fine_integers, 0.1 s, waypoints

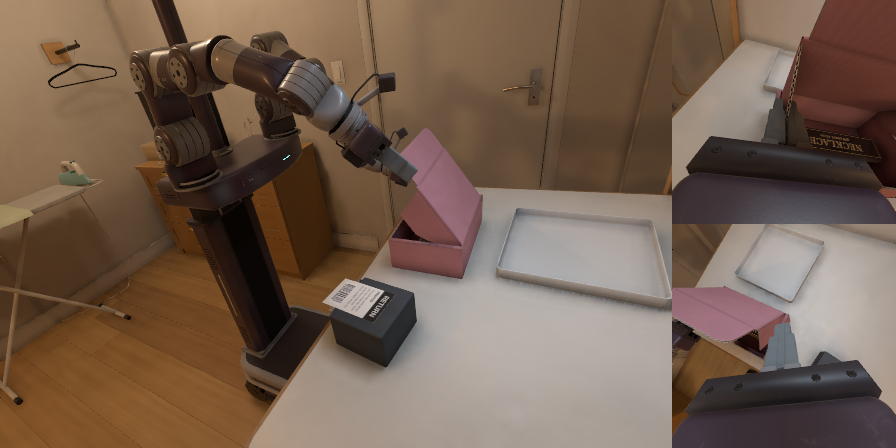R 629 -179 270, 54 37 -76, 57 -82 0, 0. L 613 107 126, 95 2 -31, 3 -100 2, 6. Base. Camera 828 -715 502, -50 72 -48, 86 47 -18
62928,-17924,27010,-26386,-8172,-9834,0,61320,10698,12567,25398,549,18454,641,0,0,0

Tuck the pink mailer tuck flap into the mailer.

63055,-7508,28808,-24649,-10815,-9532,0,61400,10710,12548,25417,556,18439,562,-72,0,0
